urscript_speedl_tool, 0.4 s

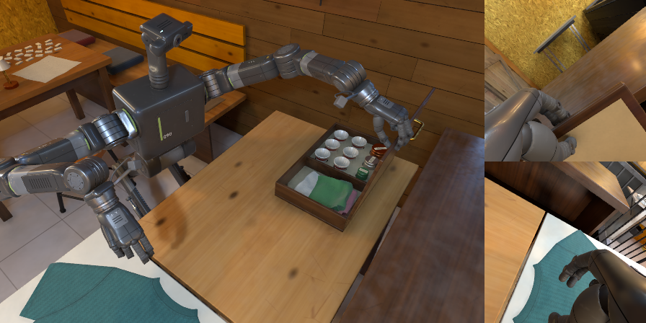R -268 696 466, 4 100 5, 65 1 -76, 44, tips 15 17 124, 24 76 125, 6 76 125, -10 40 66, -22 39 60. L 402 579 709, 28 94 -21, -74 35 58, 9, tips 15 -36 123, 23 -60 125, 6 -61 124, -10 -40 64, -21 -39 58. Base. Camera 899, -2 67 75, 100 2 0

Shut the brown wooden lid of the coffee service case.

speedl(in_tool([0.000, 0.000, 0.000, 0.00, 0.00, 0.00]), a=5) # right
rq_move(136) # right
set_thumb([0.000, 0.000, 0.000]) # right
set_index([0.000, 0.000, 0.000]) # right
set_middle([0.000, 0.000, 0.000]) # right
set_ring([0.000, 0.000, 0.000]) # right
set_little([0.000, 0.000, 0.000]) # right
speedl(in_tool([-0.002, 0.043, -0.021, 0.03, 0.01, -0.01]), a=5) # left
rq_move(209) # left
set_thumb([-0.001, 0.015, 0.004]) # left
set_index([0.001, -0.009, 0.003]) # left
set_middle([0.000, -0.007, 0.003]) # left
set_ring([0.000, 0.000, 0.006]) # left
set_little([0.000, 0.000, 0.004]) # left
set_base([0.000, 0.000, 0.000])
